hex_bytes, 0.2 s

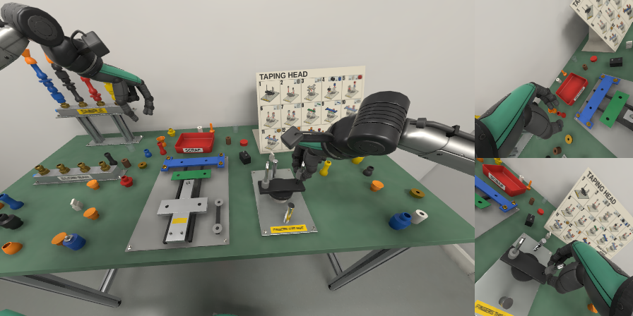R 156 302 286, 0 100 -1, -5 1 100, 13, tips 15 33 124, 23 61 126, 6 60 125, -10 43 56, -22 42 51. L -283 189 426, -2 100 -1, -37 -2 -93, 30, tips 15 -25 124, 24 -69 126, 6 -69 125, -10 -40 66, -22 -39 59. Base. Head 12 31. Camera 405, -2 65 76, 100 4 0

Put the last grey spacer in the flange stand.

8007F883B800800800FFB800800800800800800800800800800800800800800800800800800800800800B13800800800800800800800800800800800800800800800800800800800800
